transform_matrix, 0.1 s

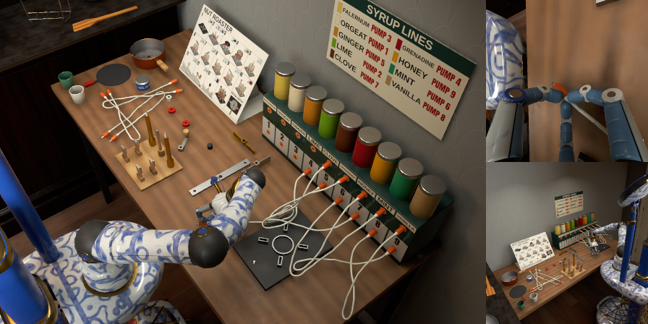R 389 -12 27, -49 31 -82, 69 -43 -58, 8, tips 0 -16 130, 10 4 132, -10 4 132. Base. Camera -22 -772 1324, 38 53 -76, 81 -59 0
matrix: 0.531 0.693 -0.488 0.389 0.848 -0.434 0.305 -0.012 -0.001 -0.576 -0.818 0.027; gripper: 0.008; thumb: 0.000 -0.016 0.130; index: 0.010 0.004 0.132; middle: -0.010 0.004 0.132
base: 0.000 0.000 0.000

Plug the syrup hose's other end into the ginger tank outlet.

matrix: 0.563 0.675 -0.476 0.393 0.826 -0.461 0.324 -0.009 -0.001 -0.576 -0.818 0.031; gripper: 0.000; thumb: 0.000 -0.012 0.129; index: 0.000 0.000 0.126; middle: 0.000 0.000 0.126
